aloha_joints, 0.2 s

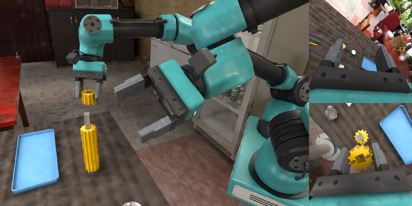R joints -44 74 32 13 80 107, 623 353 299, -21 43 -88, 90 44 -1, 48. L joints 21 -17 134 60 -43 150, 317 555 429, 54 78 -31, 79 -35 50, 72. Camera 156 800 602, 40 -79 -46, -88 -48 5
[0.359, -0.300, 2.340, 1.051, -0.759, 2.616, 0.76, -0.763, 1.287, 0.550, 0.225, 1.395, 1.871, 0.51]

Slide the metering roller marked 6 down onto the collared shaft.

[0.358, -0.300, 2.340, 1.051, -0.759, 2.615, 0.76, -0.783, 1.313, 0.516, 0.227, 1.399, 1.892, 0.42]
